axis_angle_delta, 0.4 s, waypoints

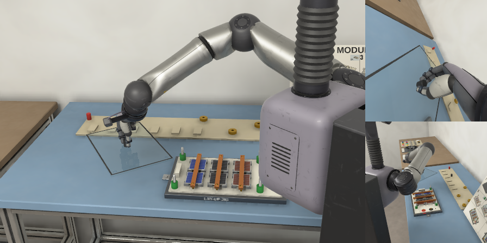R 558 85 108, 3 0 -100, 97 -26 3, 11, tips 13 28 104, 20 51 105, 6 51 106, -9 35 47. Base. Camera -361 642 694, 69 -57 -45, -65 -75 -5

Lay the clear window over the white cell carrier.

position: -5.0 -3.8 0.0; rotation: -0.01 0.00 -1.00 30.9; gripper: 0.0; thumb: 0.2 1.7 -0.6; index: -0.1 -0.8 -0.3; middle: -0.1 -0.9 -0.4; ring: 0.0 0.0 0.0
base: 0.0 0.0 0.0
